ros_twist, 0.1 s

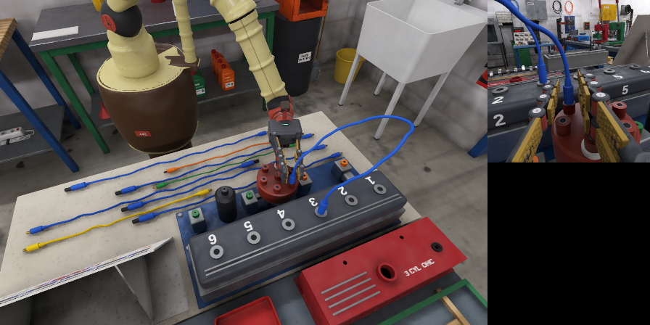R 542 546 148, 100 5 0, 5 -100 -1, 27. Base. Camera 949 444 659, -65 -3 -76, -3 100 -2

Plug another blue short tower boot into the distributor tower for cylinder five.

twist: {linear: {x: -0.122, y: -0.002, z: 0.039}, angular: {x: 0.04, y: 0.08, z: -0.09}}
gripper: {position: 0.027}
cmd_vel: {linear: {x: 0.000, y: 0.000}, angular: {z: 0.00}}
